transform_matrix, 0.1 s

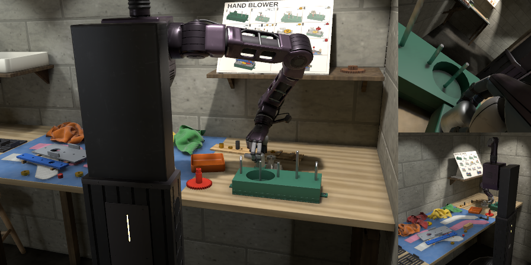R 207 -341 75, -9 1 -100, -94 32 9, 25, tips 12 21 104, 21 59 105, 5 59 105, -8 36 47, -18 35 43. Base. Camera -1122 -453 579, 93 23 -29, 23 -97 -4
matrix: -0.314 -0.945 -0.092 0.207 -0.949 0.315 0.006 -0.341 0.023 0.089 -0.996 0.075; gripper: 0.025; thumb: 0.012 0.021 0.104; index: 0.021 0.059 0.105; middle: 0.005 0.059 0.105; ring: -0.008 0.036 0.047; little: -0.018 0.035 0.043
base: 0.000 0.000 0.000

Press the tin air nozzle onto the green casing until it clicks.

matrix: -0.234 -0.968 -0.092 0.207 -0.972 0.235 0.000 -0.341 0.022 0.089 -0.996 0.074; gripper: 0.011; thumb: 0.016 0.055 0.089; index: 0.017 0.041 0.098; middle: 0.005 0.042 0.099; ring: -0.008 0.035 0.047
